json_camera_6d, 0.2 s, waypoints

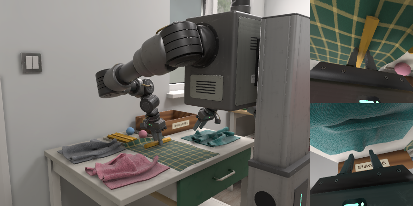R 247 140 1484, -38 74 55, -74 11 -66, 45. L 18 192 1277, 20 92 34, -69 -11 71, 22. Base. Camera 410, 0 -99 -15
{"right": {"position": [0.247, 0.140, 1.484], "rotation": [0.552, 0.659, -0.510, -0.740, 0.106, -0.664], "gripper": 0.045}, "left": {"position": [0.018, 0.192, 1.277], "rotation": [-0.693, 0.377, -0.615, -0.693, -0.110, 0.713], "gripper": 0.022}, "base": [0.000, 0.000, 0.000]}

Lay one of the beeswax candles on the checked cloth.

{"right": {"position": [0.247, 0.140, 1.484], "rotation": [0.553, 0.659, -0.510, -0.740, 0.106, -0.664], "gripper": 0.045}, "left": {"position": [0.018, 0.196, 1.278], "rotation": [-0.692, 0.377, -0.615, -0.693, -0.110, 0.712], "gripper": 0.000}, "base": [0.000, 0.000, 0.000]}
